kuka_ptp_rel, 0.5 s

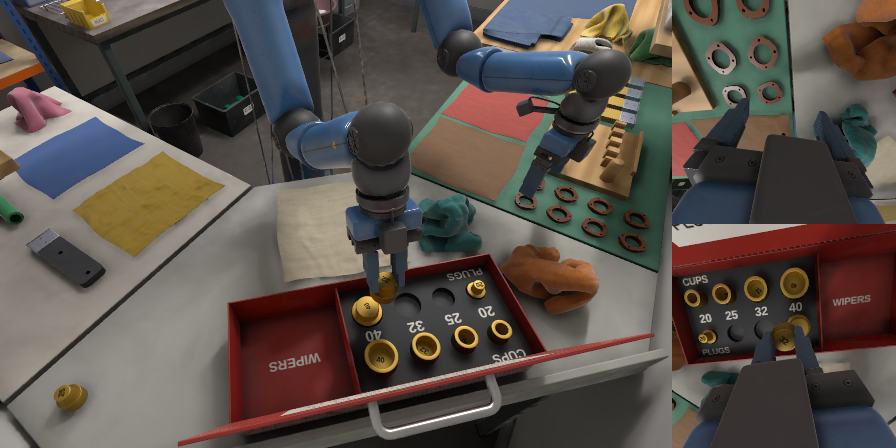R joints 11 27 102 -5 -109 11, 607 -337 151, 30 -15 -94, -42 -91 1, 30. L joints -12 39 74 0 -113 12, 630 100 106, 0 0 -100, 0 -100 0, 94. Torso joints 615. Base. Camera 782 -570 625, -50 40 -77, 64 77 -2

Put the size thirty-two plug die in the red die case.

R: PTP_REL {A1 -3.89, A2 0.58, A3 -5.66, A4 0.64, A5 5.08, A6 -0.19}
R: GRIP(0.0)
L: PTP_REL {A1 0.00, A2 -0.02, A3 0.05, A4 0.00, A5 -0.02, A6 0.00}
